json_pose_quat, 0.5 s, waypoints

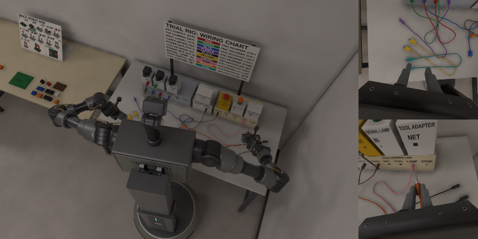R 448 -497 145, 69 8 -72, 12 -99 0, 14. L 392 341 209, 34 -16 -93, -42 -91 0, 36. Base. Camera -449 -226 1874, 47 10 -88, 20 -98 -1
{"right": {"position": [0.448, -0.497, 0.145], "rotation": [0.024, -0.925, -0.053, -0.375], "gripper": 0.014}, "left": {"position": [0.392, 0.341, 0.209], "rotation": [0.041, 0.958, -0.213, 0.186], "gripper": 0.036}, "base": [0.000, 0.000, 0.000]}

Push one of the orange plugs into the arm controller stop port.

{"right": {"position": [0.504, -0.510, 0.074], "rotation": [-0.018, -0.961, 0.075, -0.267], "gripper": 0.000}}
